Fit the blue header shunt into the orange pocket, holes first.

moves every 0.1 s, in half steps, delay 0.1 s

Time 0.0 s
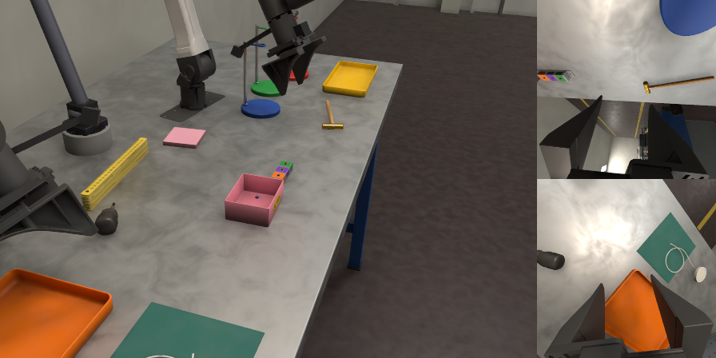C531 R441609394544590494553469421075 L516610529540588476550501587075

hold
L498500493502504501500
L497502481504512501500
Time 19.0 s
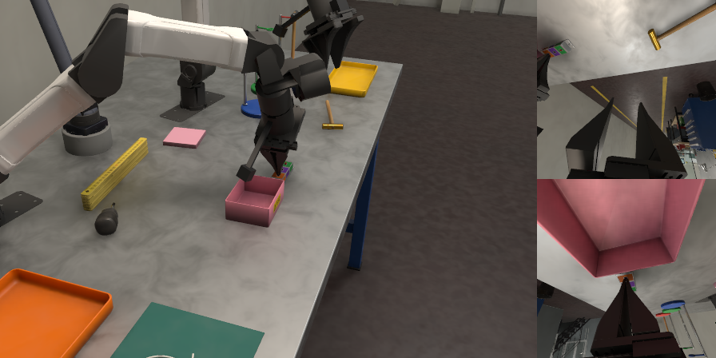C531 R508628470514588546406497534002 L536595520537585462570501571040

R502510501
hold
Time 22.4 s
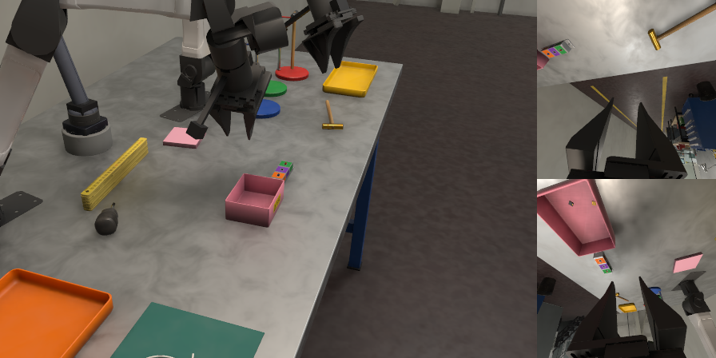C531 R489607465514588546406497534040 L536595520537585462570501571040

hold
hold
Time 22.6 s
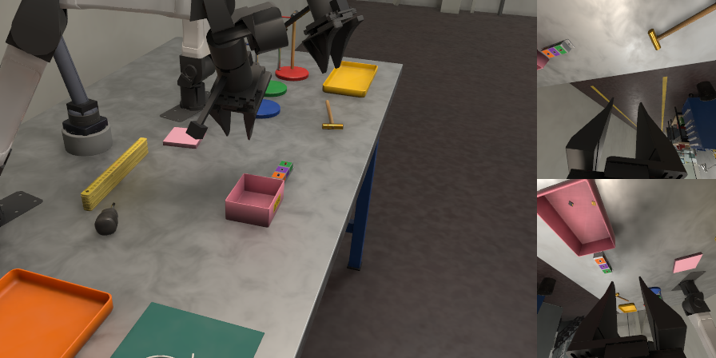C531 R489607465514588546406497534040 L536595520537585462570501571040

hold
hold
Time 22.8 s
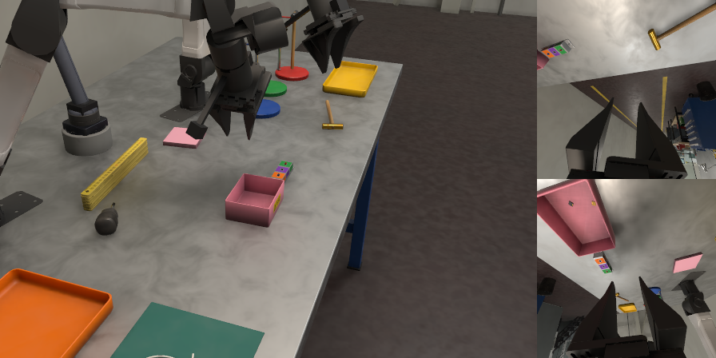C531 R489607465514588546406497534040 L536595520537585462570501571040

hold
hold
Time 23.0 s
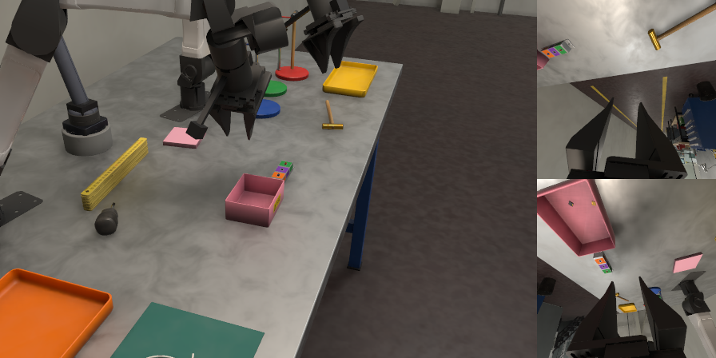C531 R489607465514588546406497534040 L536595520537585462570501571040

done
